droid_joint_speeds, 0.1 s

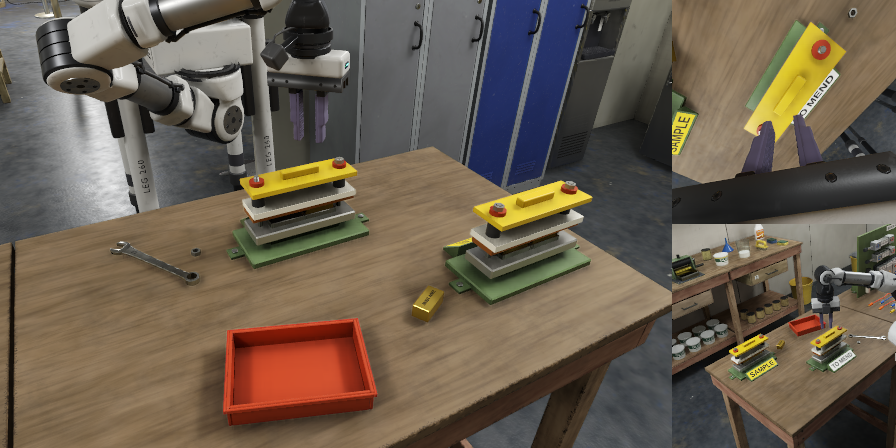R joints 57 120 -60 106 -52 106 106, 613 52 1042, 1 0 -100, -68 -73 0, 24. Torso joints 471. Base. Camera 1266 -254 1343, -74 40 -55, 47 88 1

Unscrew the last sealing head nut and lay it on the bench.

[-0.38, -0.12, -0.13, 0.01, -0.13, -0.08, 1.06, 0.78, -0.001, 0.000, 0.000, 0.00]
